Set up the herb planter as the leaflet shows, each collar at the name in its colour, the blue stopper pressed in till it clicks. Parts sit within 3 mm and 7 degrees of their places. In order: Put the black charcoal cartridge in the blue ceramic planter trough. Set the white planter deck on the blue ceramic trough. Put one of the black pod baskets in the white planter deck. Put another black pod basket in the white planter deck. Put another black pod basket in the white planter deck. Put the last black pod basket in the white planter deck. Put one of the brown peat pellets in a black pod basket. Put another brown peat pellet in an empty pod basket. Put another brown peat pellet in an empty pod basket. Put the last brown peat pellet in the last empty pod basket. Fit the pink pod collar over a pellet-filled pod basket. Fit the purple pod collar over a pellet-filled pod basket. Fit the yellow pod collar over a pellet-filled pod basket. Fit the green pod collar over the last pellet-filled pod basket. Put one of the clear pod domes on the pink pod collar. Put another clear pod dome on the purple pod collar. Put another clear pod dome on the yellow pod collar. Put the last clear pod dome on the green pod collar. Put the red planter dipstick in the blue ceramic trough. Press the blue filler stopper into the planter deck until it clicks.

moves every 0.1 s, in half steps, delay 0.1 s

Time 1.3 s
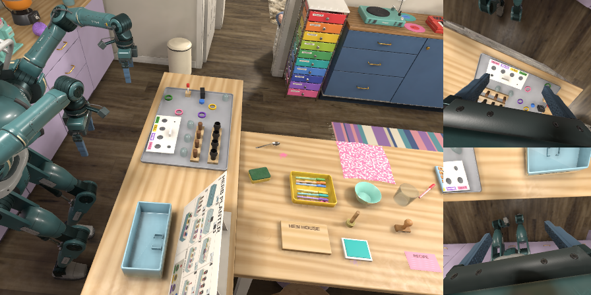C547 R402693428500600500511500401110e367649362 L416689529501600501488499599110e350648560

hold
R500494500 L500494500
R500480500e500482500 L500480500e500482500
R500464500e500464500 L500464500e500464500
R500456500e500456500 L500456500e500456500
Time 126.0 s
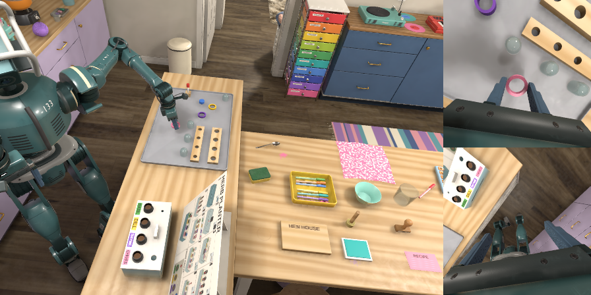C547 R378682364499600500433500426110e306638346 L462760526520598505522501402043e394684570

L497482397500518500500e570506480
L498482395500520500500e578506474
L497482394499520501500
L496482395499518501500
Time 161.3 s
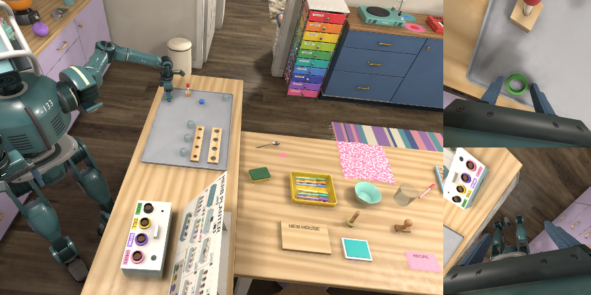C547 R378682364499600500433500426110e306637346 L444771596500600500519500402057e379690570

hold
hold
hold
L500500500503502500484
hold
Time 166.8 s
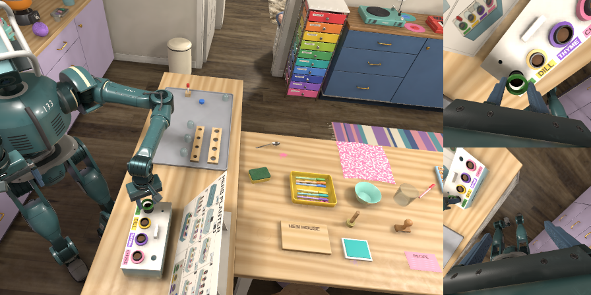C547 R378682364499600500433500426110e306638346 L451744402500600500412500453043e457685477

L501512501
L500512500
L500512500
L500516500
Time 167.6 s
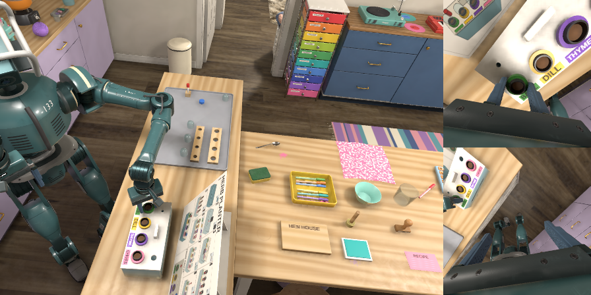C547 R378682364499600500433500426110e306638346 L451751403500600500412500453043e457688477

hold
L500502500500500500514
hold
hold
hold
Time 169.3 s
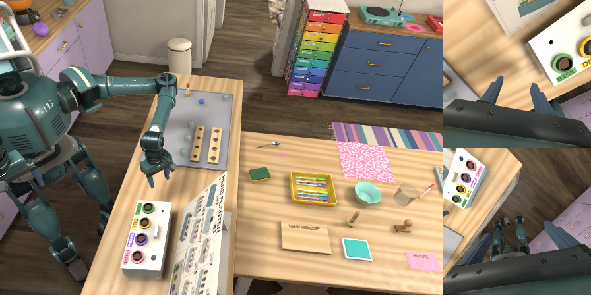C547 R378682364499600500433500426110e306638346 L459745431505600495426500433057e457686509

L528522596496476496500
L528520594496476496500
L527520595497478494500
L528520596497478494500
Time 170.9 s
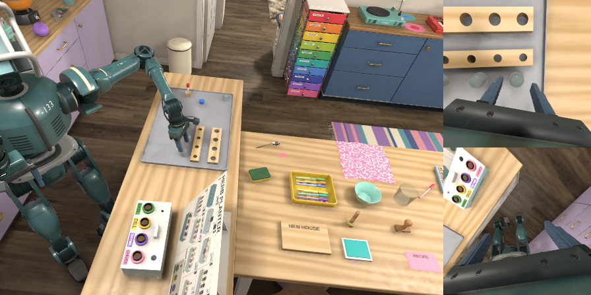C547 R378682364499600500433500426110e306638346 L476758491520598493467500406057e426685556

hold
L501516499500500500493
L501532499
L501538499
L500538500
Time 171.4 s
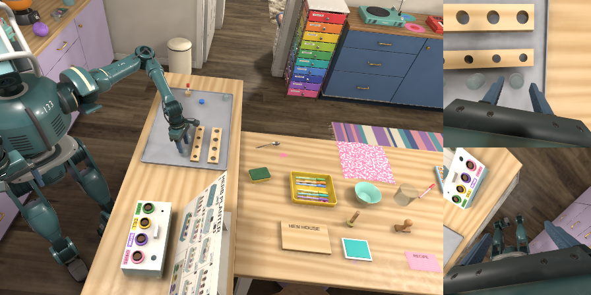C547 R378682364499600500433500426110e306638346 L476762491519598493467500406050e428685555

L500534500
L499528499
L501516499
hold
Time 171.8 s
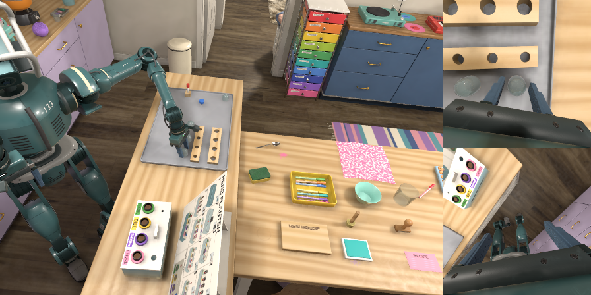C547 R378682364499600500433500426110e306638346 L476769491519598493467500406050e430686554

L499500501
hold
hold
hold
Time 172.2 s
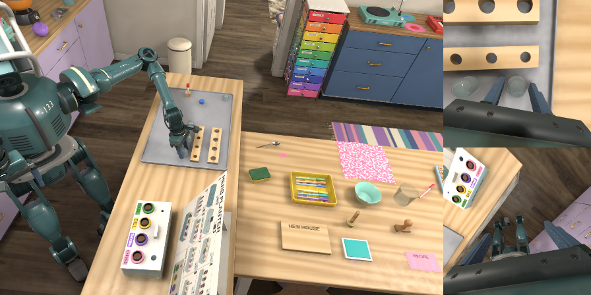C547 R378682364499600500433500426110e306638346 L476769491520598493467500406050e430686554

L500500500500500500484
hold
hold
hold
hold
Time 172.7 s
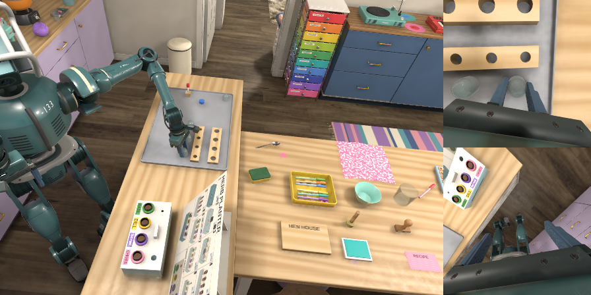C547 R378682364499600500433500426110e306638346 L476769491520598493467500406036e430686554

hold
L500492494
L497474486500502500500
L493466464500504500500
L489468438500506500500
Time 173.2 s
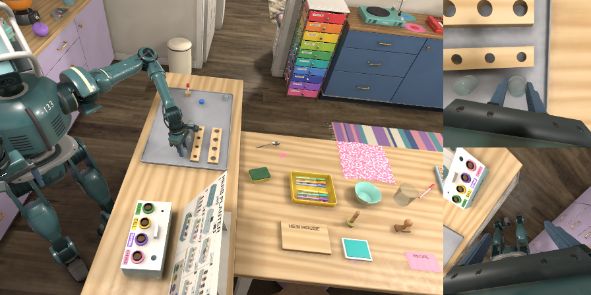C547 R378682364499600500433500426110e306638346 L475765487519598493466500406036e431686553

L485470416500508500500
L482470405501510501500
L479470402501512501500e557504438
L480468400500510500500e555498434
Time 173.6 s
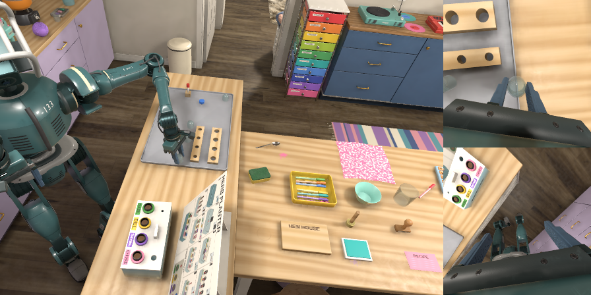C547 R378682364499600500433500426110e306637346 L471758467519598492459500409036e442687542

L480468400500510500500e553496424
L482470402500510500500
L480470400499510501500
L480468400499510501500
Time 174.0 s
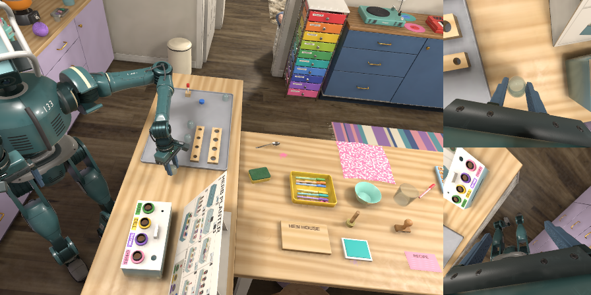C547 R378682364499600500433500426110e306638346 L467751445518598491452500412036e453687524

L480468400500510500500
L480468400499510499500
L480470400499512499500e521486406
L480470400500512500500e511480402
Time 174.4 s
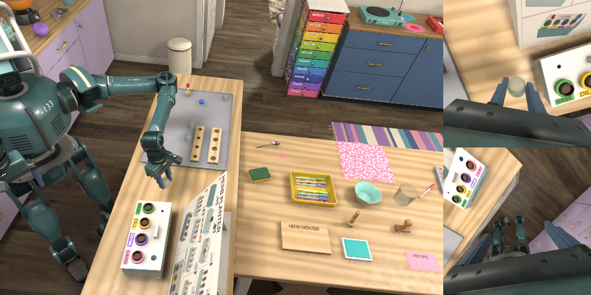C547 R378682364499600500433500426110e306637346 L463744423517598489445500416036e458685503

L480474400500510500500
L480482398499510501500
L479488396499510501500
L479496396500510500500
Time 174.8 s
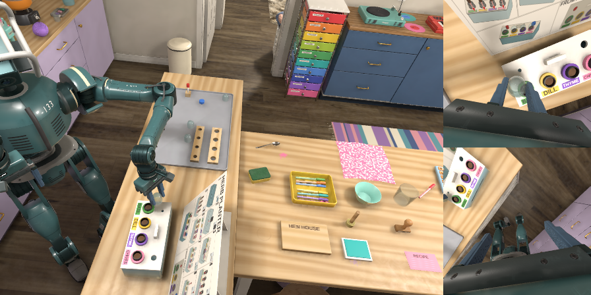C547 R378682364499600500433500426110e306638346 L459740400516598488439500421036e458683481

L479500396499512499500
L480502398499510499500
L480502398497510500500
L481506396497510500500
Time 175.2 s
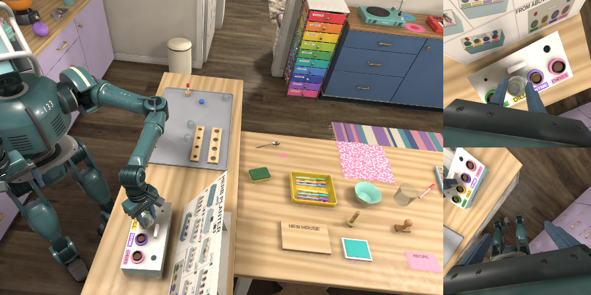C547 R378682364499600500433500426110e306638346 L455740380515598487434500425036e454684465

L482510405499510499500
L484512417500510500500
L489512435
L494510454499504499500
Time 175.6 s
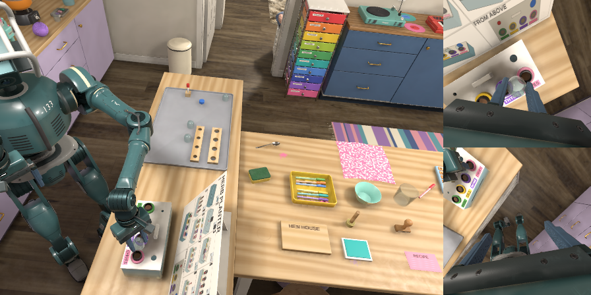C547 R378682364499600500433500426110e306638346 L450742359513598486428500430036e439686441

L497506473
L501502490499502499500
hold
hold
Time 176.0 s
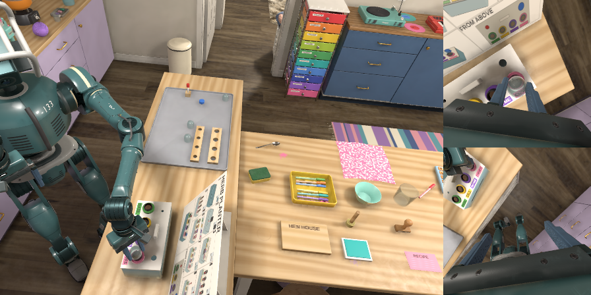C547 R378682364499600500433500426110e306638346 L450743355514598485427500431036e436686438

hold
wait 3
L500506500
L500510500
L500510500
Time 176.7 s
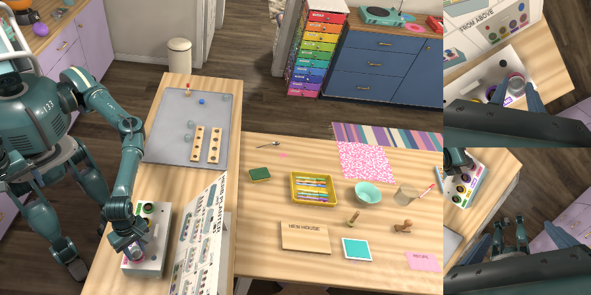C547 R378682364499600500433500426110e306638346 L450743355514598485427500431036e437687438

L500510500
L500516500
L500522500
L500516500
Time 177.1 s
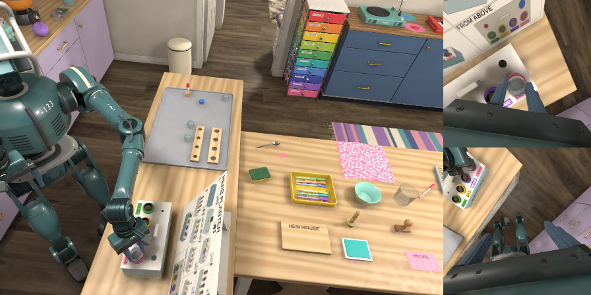C547 R378682364499600500433500426110e306638346 L450746355514598485427500431036e436689438

L500504500
hold
hold
L500502500500500500514
hold
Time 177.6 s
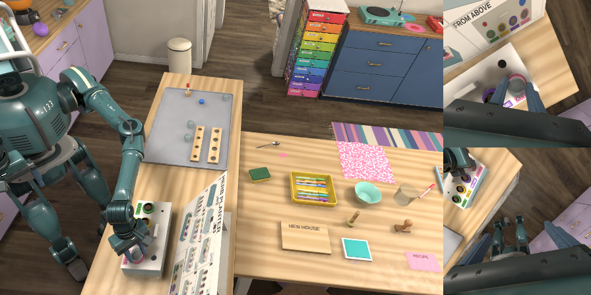C547 R378682364499600500433500426110e306638346 L450747355514598485427500431036e436689438

hold
hold
L500488500
L500468500
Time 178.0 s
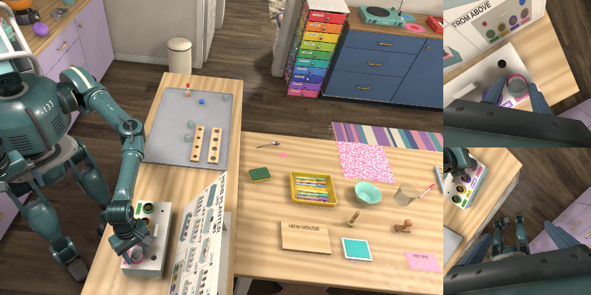C547 R378682364499600500433500426110e306638346 L450748355514598485427500432050e436689438

L500450503
L502446510500498500500
L505456529501496501500
L511476556503492503500
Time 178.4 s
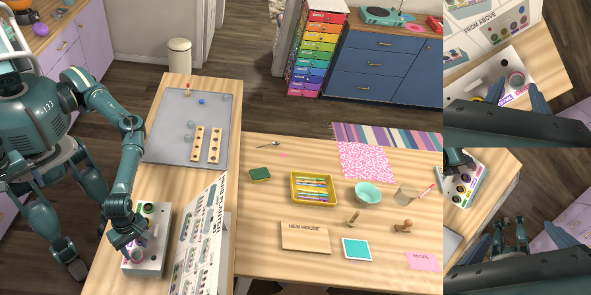C547 R378682364499600500433500426110e306638346 L450738356514598485428500431050e438684439

L516492580503490503500
L518502595503488503500
L519508604503486503500
L519512607503486503500
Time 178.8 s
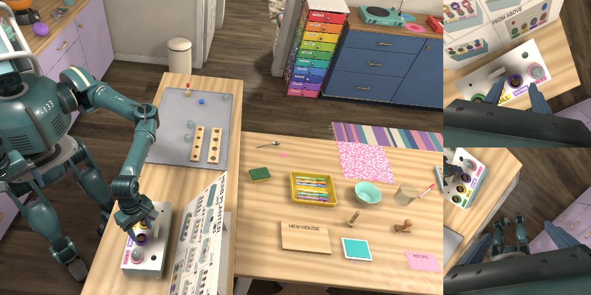C547 R378682364499600500433500426110e306638346 L453735372514598488433500426050e449682454

L519516607504486504500
L520516605504486504500
L519516604504486504500e521500595
L519516604503486506500
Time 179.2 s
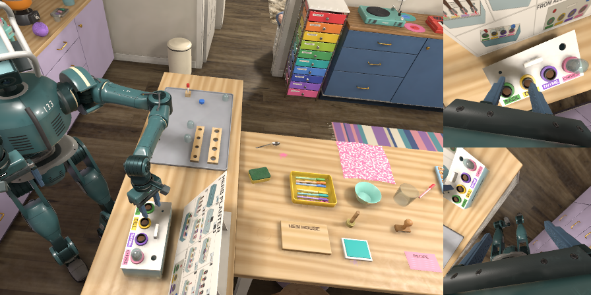C547 R378682364499600500433500426110e306638346 L457738395513599491441500419050e457683475

L519516604502486504500
L519518607503486503500
L520518605504486504500
L519518604504486504500
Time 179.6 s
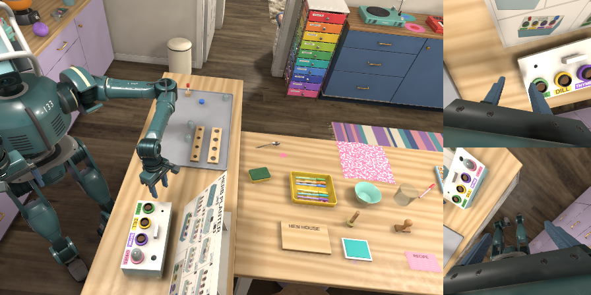C547 R378682364499600500433500426110e306638346 L461742419511599493450499413050e459684497

L519518604503486503500
L519518604502486504500
L517518603503486506500
L518518601504486504500
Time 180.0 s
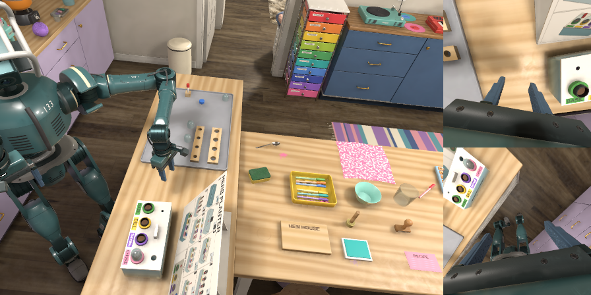C547 R378682364499600500433500426110e306638346 L465746442509600495460499409050e455686519

L518518601503486503500
L519518604502486504500
L519518604502486504500
L520518602502486504500
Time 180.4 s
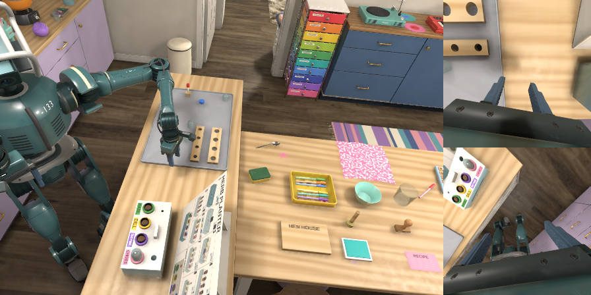C547 R378682364499600500433500426110e306638346 L470750467505600498471500404050e442686541

L518518601502486504500
L517518603502486504500
L518516601500486503500
L518516601501486501500e451496542
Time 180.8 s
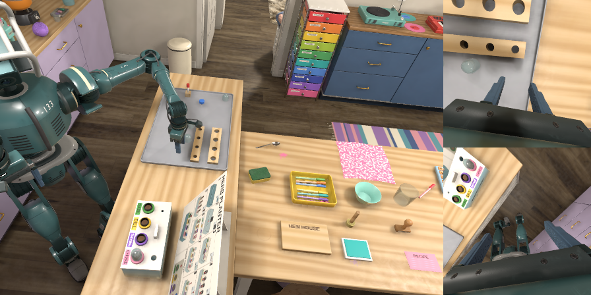C547 R378682364499600500433500426110e306638346 L473754487503600499480500402050e433685551

L517516594501488501500e457500532
L515516581502488504500e466498526
L513512566500490503500e477498517
L509508546501494501500e484498512
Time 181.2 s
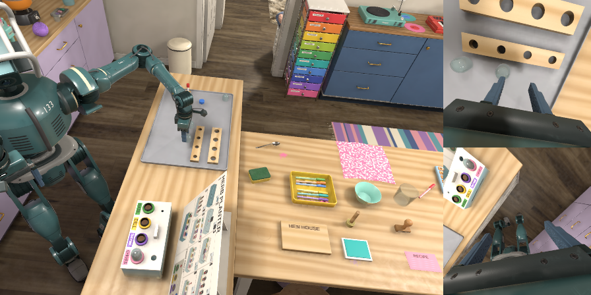C547 R378681364500600500433500426110e306638346 L477757510500600500491500400050e422685559

L505504527e492500506
L503502511500498500500
hold
hold
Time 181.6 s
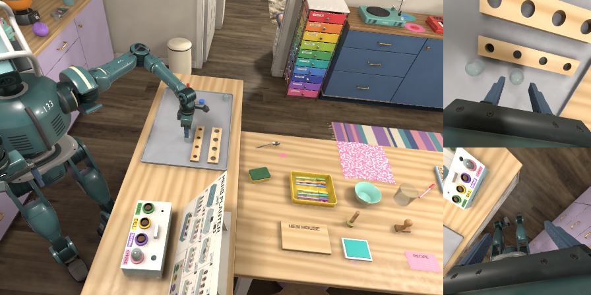C547 R378682364499600500433500426110e306637346 L478758515500600500493500400050e421685560

hold
hold
L500516500
L499532501
L499538501
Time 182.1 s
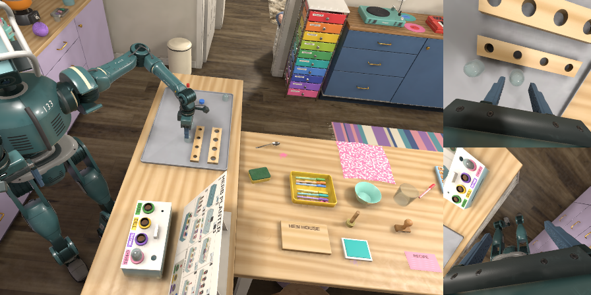C547 R378682364499600500433500426110e306637346 L478761515500600500493500400050e421685560

L500536500
L500532500
L500528500
L500516500
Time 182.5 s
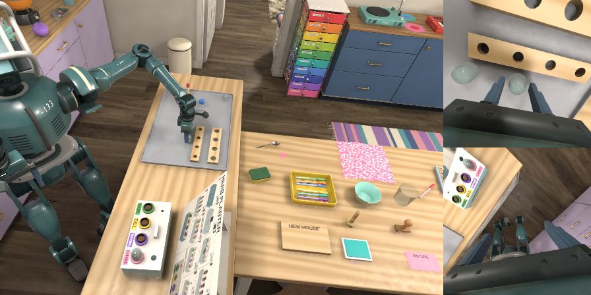C547 R378682364499600500433500426110e306637346 L478769515500600500493500400050e424685558

hold
hold
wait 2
L500500500501502501485
hold
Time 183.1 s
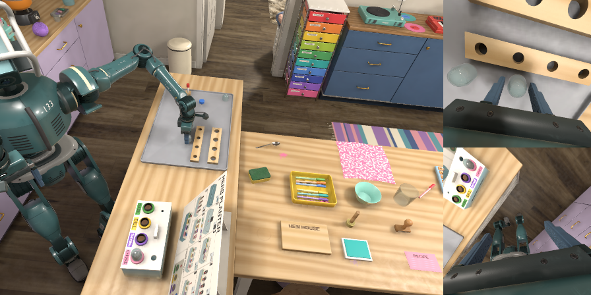C547 R378682364499600500433500426110e306637346 L478770515500600500493500400050e424685558

L500500500500500500500
hold
L498492496
L497476486500502500500
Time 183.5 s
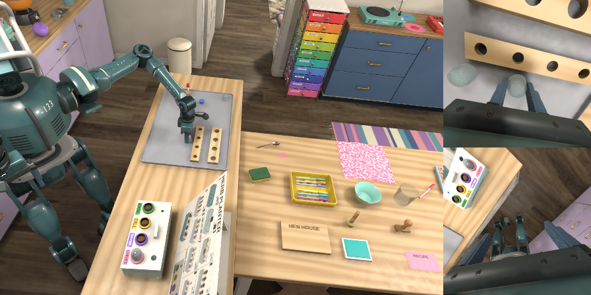C547 R378682364499600500433500426110e306637346 L478770515500600500492500400037e424685558

L494466465500506500500
L488470440500508500500
L482476419500512500500
L482476407500514500500
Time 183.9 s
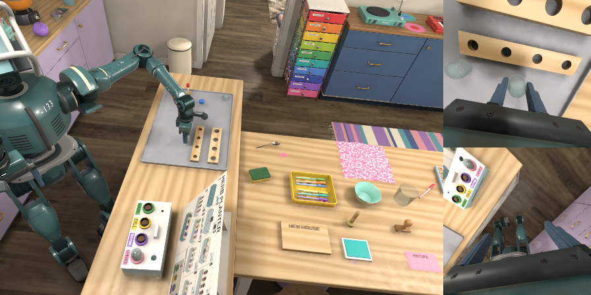C547 R378682364499600500433500426110e306637346 L476764507500600500489500401037e426685557

L482476402500516500500
L480476400500516500500
L480474400500514500500
L482474402500514500500
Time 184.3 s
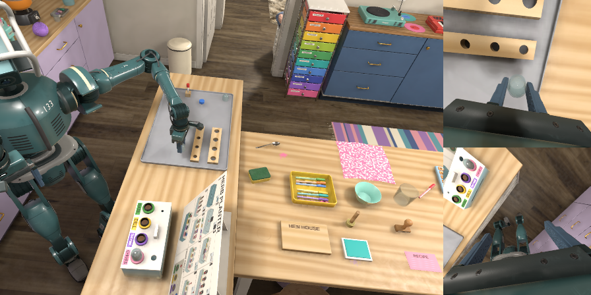C547 R378682364499600500433500426110e306637346 L472758483500600500476500403037e438686546

L480476403499514501500e553500437
L479474402499514501500e551496433
L479474402500516500500e548494427
L482476402500516500500
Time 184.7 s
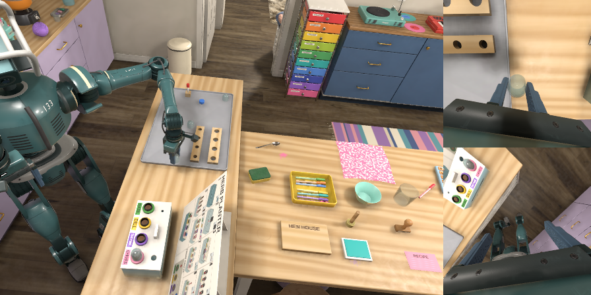C547 R378682364499600500433500426110e306637346 L468753464500600500467500406037e447686535

L482476402499514501500
L480474400499514501500
L480474400500514500500
L480476403500516500500
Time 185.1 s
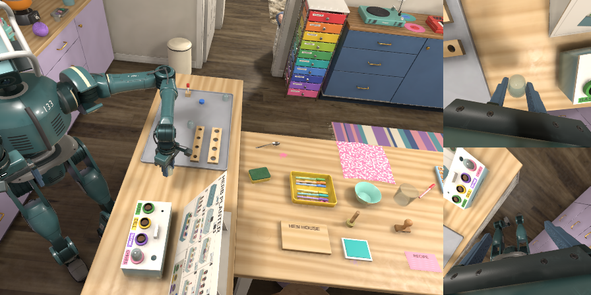C547 R378682364499600500433500426110e306637346 L464747442500600500457500410037e455685516

L480476403500516500500
L479476402500514500500
L480480400500514500500e502488404
L482486399497516500500e494486403
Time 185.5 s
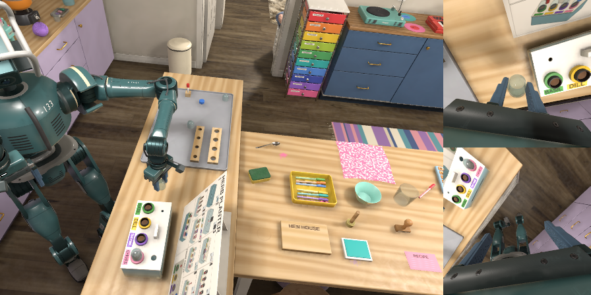C547 R378682364499600500433500426110e306637346 L459742421500600501447501415037e459684495

L482494399497516500500
L479498399500514500500
L479500399500514500500
L480506400499516499500
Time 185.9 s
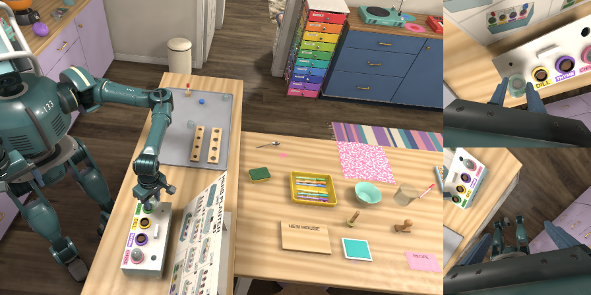C547 R378682364499600500433500426110e306638346 L455740398499600501437500422037e456682472

L482510407499514499500
L484512420497512500500
L489512438497508500500
L494510456499506499500
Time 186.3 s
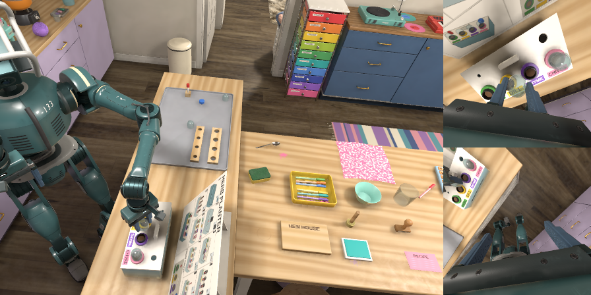C547 R378682364499600500433500426110e306638346 L451741378499600501429500429037e448684452

L496506475
L498502490500502500500
hold
hold
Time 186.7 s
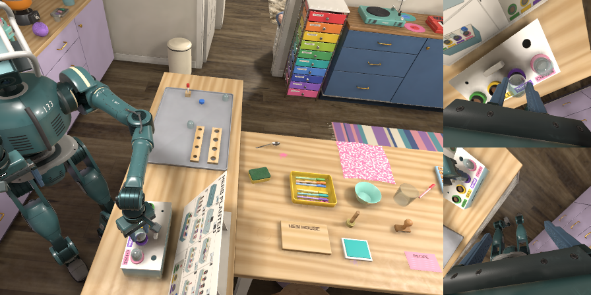C547 R378682364499600500433500426110e306638346 L450743371499600501427500432037e443685446

hold
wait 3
L501506501
L501512501
L501514501
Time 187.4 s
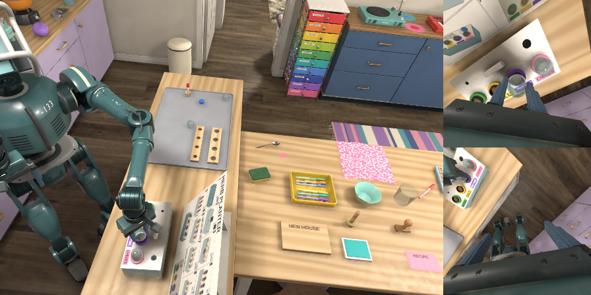C547 R378682364499600500433500426110e306638346 L450743372500600501427500432037e443685446

L500512500
L500516500
L500520500
L500514500
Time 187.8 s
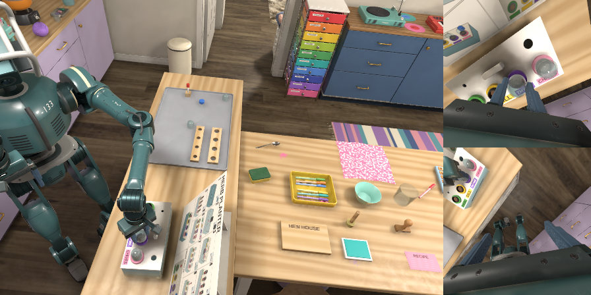C547 R378682364499600500433500426110e306638346 L450746372500600501427500432037e443687446

hold
hold
L500502500500500500513
hold
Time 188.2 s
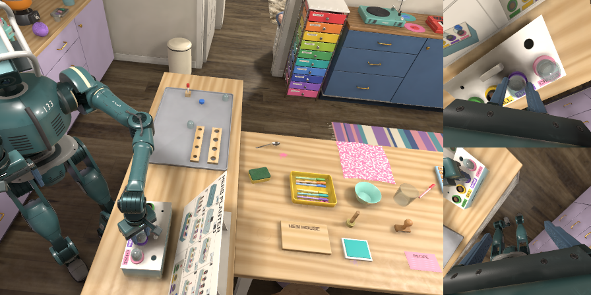C547 R378682364499600500433500426110e306638346 L450748372500600501427500432039e443687446

hold
hold
L500488500
L501468501
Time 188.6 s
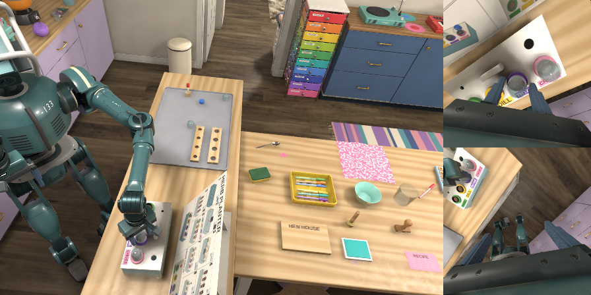C547 R378682364499600500433500426110e306638346 L450748372500600501427500432050e443688446

L502450504
L503444508500498500500
L504454525500494500500
L508472551500490500500
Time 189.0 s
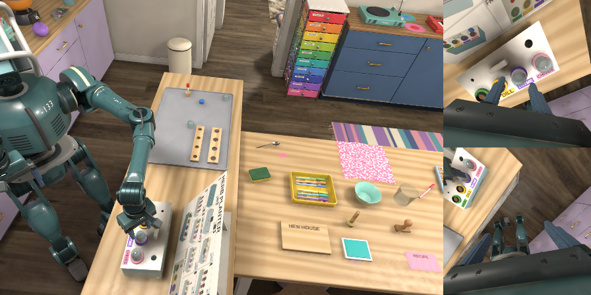C547 R378682364500600500433500426110e306638346 L451736374500600500428500430050e445682449

L515488576500488500500
L520496594500484500500
L518504601500482500500
L519510604501482501500
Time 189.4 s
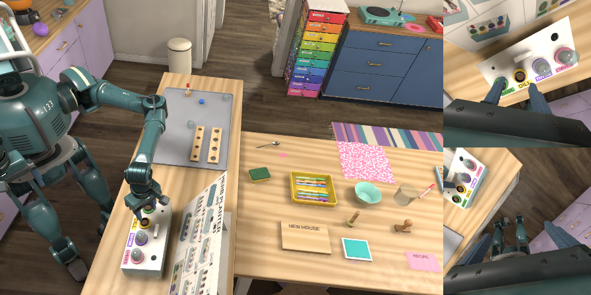C547 R378682364499600500433500426110e306638346 L454735391500600500436500424050e453681463

L519516604503482500500
L519518604503482500500
L519518604501482501500
L519516604501482501500
